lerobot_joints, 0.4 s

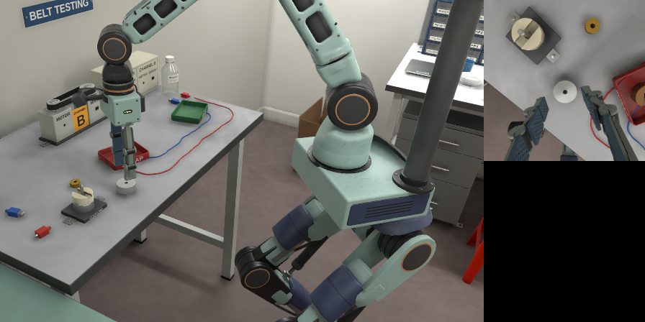R joints 25 30 14 100 -8 51 -22, 515 -122 77, 0 1 -100, 24 -97 -1, 57. Torso joints 221. Base. Camera 576 816 659, -30 -80 -52, -95 31 6
{"j1.pos": 25.0, "j2.pos": 29.9, "j3.pos": 13.8, "j4.pos": 99.8, "j5.pos": -8.1, "j6.pos": 51.2, "j7.pos": -22.1, "grip.pos": 41, "t1.pos": 220.6, "forward.pos": 0.0, "left.pos": 0.0, "turn_left.pos": 0.0}

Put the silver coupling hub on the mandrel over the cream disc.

{"j1.pos": 25.4, "j2.pos": 30.8, "j3.pos": 14.1, "j4.pos": 100.2, "j5.pos": -8.7, "j6.pos": 50.1, "j7.pos": -24.0, "grip.pos": 41, "t1.pos": 220.7, "forward.pos": -0.1, "left.pos": 0.0, "turn_left.pos": 0.0}
